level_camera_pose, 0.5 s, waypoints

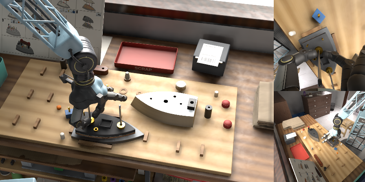R -162 1028 901, 2 100 3, 63 -3 77, 12, tips 0 -18 157, 30 127 154, 0 17 160, -30 126 155. Base. Camera 1088, -1 71 71, 100 2 0
R460757475502600503563497577012t500500500i500500500m500500500r500500500 B500500500

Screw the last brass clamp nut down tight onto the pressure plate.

R459756476503600503568495574017t500496504i500501499m500501501r500499501
